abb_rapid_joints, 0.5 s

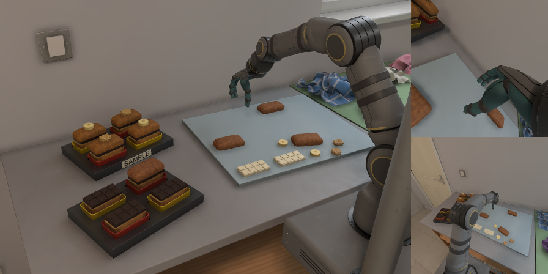R joints -12 30 -14 87 18 27 -15, 615 28 117, 0 0 -100, 100 6 0, 58, tips 12 4 105, 17 75 106, 4 75 105. Torso joints 535. Base. Camera -397 692 693, 76 -41 -51, -47 -88 1
MoveAbsJ [-11.7,30.4,-14.2,87.2,18.3,27.2,-15.4], vmax, fine, tool0;
g_MoveTo 58.1;
Set_thumb [12.2,4.3,104.7];
Set_index [17.5,75.0,105.8];
Set_middle [3.5,74.9,105.1];
Set_torso [534.8];
Set_base [0.0,0.0,0.0];

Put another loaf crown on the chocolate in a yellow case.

MoveAbsJ [5.5,46.3,-12.9,63.6,27.0,36.4,-27.5], vmax, fine, tool0;
Set_thumb [12.3,4.8,104.7];
Set_index [17.5,75.2,105.8];
Set_middle [3.5,74.5,104.8];
Set_base [0.0,0.1,0.0];
